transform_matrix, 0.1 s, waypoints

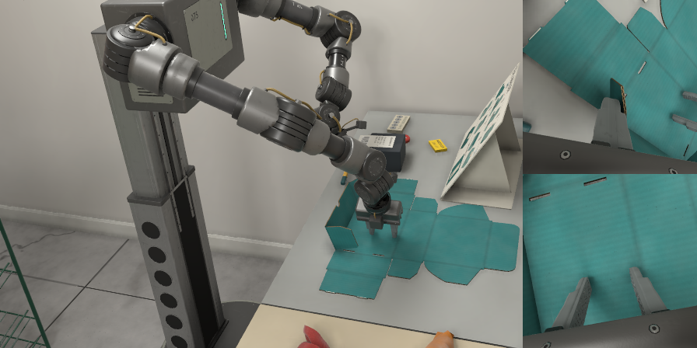R 546 10 17, 0 38 -93, 100 0 0, 50. L 442 185 66, 51 -11 -85, 36 -87 33, 0. Base. Camera 890 -1364 1031, -39 78 -49, 92 38 -12
right matrix: 0.001 1.000 -0.001 0.546 0.926 0.000 0.377 0.010 0.377 -0.001 -0.926 0.017; gripper: 0.050
left matrix: 0.778 0.363 0.513 0.442 0.478 -0.872 -0.107 0.185 0.409 0.328 -0.852 0.066; gripper: 0.000
base: 0.000 0.000 0.000

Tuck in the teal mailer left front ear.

right matrix: 0.002 1.000 -0.005 0.546 0.927 0.000 0.375 0.010 0.375 -0.005 -0.927 0.006
left matrix: 0.770 0.378 0.514 0.458 0.467 -0.883 -0.051 0.165 0.434 0.279 -0.856 0.068
